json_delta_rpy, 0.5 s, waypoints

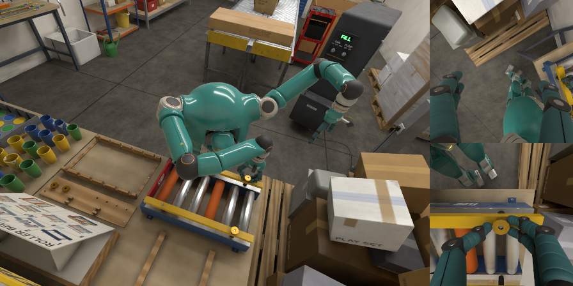R 317 96 144, 1 -1 -100, 45 89 -1, 25, tips 0 -24 145, 12 18 146, -12 18 146. L 253 418 337, 0 0 -100, 45 -89 0, 126, tips 0 75 145, 12 -74 147, -12 -74 147. Base. Camera 769 -264 930, -64 23 -73, 21 97 12

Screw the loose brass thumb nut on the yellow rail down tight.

{"right": {"position": {"x": -0.3, "y": -0.3, "z": 0.1}, "rotation": {"roll": 1.0, "pitch": -0.5, "yaw": -69.7}, "grip": 0.03, "thumb": {"thumb_x": 0.0, "thumb_y": 29.7, "thumb_z": -13.2}, "index": {"index_x": 0.0, "index_y": -22.4, "index_z": -9.2}, "middle": {"middle_x": 0.0, "middle_y": -23.1, "middle_z": -9.4}}, "left": {"position": {"x": 0.0, "y": -0.2, "z": 0.1}}, "base": {"forward": -0.1, "left": 0.0, "turn_left": 0.0}}
